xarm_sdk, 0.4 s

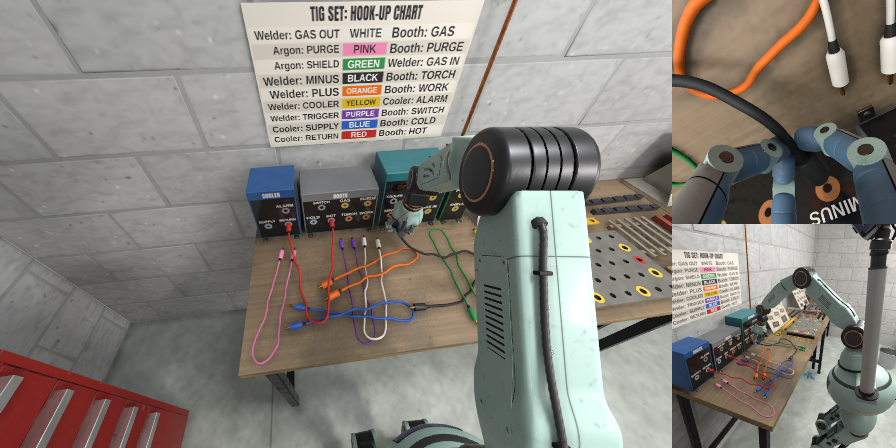R 588 -96 65, 22 0 -98, 85 49 20, 2, tips 0 -1 145, 14 10 145, -8 4 143. Base. Head -8 46. Camera 52 199 685, 69 -10 -72, -14 -99 0
arm.set_servo_cartesian([587.8, -96.1, 65.1, 168.7, 6.0, 118.7])
arm.set_gripper_position(12)
arm.move_thumb(0.0, -1.1, 144.9)
arm.move_index(14.3, 9.6, 145.4)
arm.move_middle(-7.6, 4.2, 142.7)
base.move(0.0, 0.0, 0.0)
head.move(-7.9, 46.0)

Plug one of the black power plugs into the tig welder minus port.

arm.set_servo_cartesian([590.3, -95.7, 67.2, 169.7, 5.9, 116.3])
arm.set_gripper_position(132)
arm.move_thumb(0.0, 21.7, 128.0)
arm.move_index(-15.2, -9.0, 122.5)
arm.move_middle(15.6, -8.8, 123.2)
